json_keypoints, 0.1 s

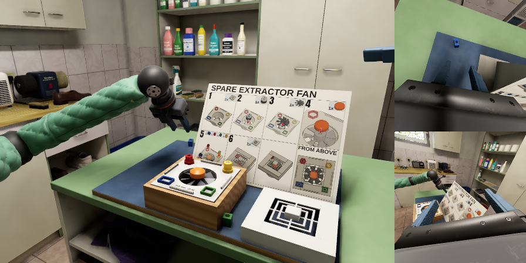R 692 -210 1265, 35 93 -7, 88 -30 37, 110. L 758 318 1001, 59 8 -80, 17 -98 4, 44. Camera 134 -225 1263, 76 57 -32, 60 -80 -2
{"right": {"points": [649.7, -322.1, 1274.1, 634.9, -190.5, 1241.2, 749.0, -229.8, 1289.6]}, "left": {"points": [687.7, 308.8, 1098.0, 764.0, 286.3, 1002.6, 752.8, 349.4, 1000.3]}}

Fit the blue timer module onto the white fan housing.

{"right": {"points": [649.7, -322.3, 1273.9, 634.9, -190.7, 1241.1, 748.9, -230.0, 1289.6]}, "left": {"points": [735.6, 321.1, 1091.3, 808.9, 309.6, 991.7, 788.4, 370.3, 990.2]}}
